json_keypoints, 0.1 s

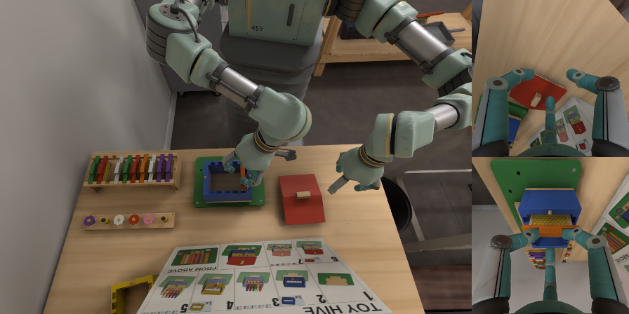R 536 4 141, 12 -36 -92, 96 -21 20, 35, tips 0 -28 147, 24 15 147, -17 10 144. L 488 289 104, 0 -1 -100, 21 98 0, 59, tips 0 38 146, 33 -19 147, -33 -19 147. Base. Camera 779 73 705, -44 -14 -89, -24 97 -3
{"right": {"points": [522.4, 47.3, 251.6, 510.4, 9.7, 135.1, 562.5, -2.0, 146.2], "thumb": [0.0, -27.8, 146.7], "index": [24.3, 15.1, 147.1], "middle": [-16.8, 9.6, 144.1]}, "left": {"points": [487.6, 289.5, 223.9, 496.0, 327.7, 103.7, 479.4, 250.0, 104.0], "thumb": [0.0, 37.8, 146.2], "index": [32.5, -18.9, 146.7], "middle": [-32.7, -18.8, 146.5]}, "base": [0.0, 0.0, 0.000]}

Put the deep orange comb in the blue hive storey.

{"right": {"points": [518.6, 47.3, 234.2, 517.2, 8.9, 118.9, 554.4, 0.4, 127.9], "thumb": [0.0, -21.4, 144.6], "index": [18.8, 6.9, 144.1], "middle": [-16.5, 9.6, 144.0]}, "left": {"points": [487.3, 289.3, 224.0, 495.8, 328.0, 103.9, 479.1, 249.7, 104.2], "thumb": [0.0, 38.1, 146.3], "index": [33.0, -19.2, 146.5], "middle": [-32.8, -19.0, 146.3]}, "base": [0.1, -0.1, 0.000]}
